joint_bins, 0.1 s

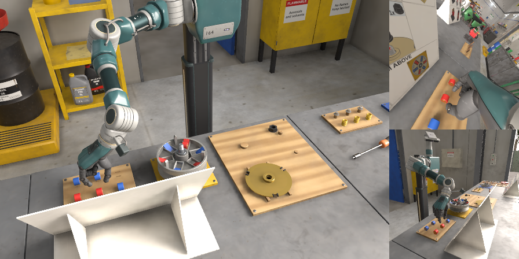R joints 97 59 -123 63 -113 74 -76, 561 -580 928, -1 -1 -100, -3 -100 1, 19, tips 15 23 124, 15 71 125, 6 44 74, -10 40 66, -22 39 60. Torso joints 723. Base. Camera 1333 -544 1670, -74 27 -62, 36 93 -3

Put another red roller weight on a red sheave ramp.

123 126 128 125 129 125 130 43 128 130 128 128 127 128 128 128 128 128 128 128 128 128 128 128 128 128 128
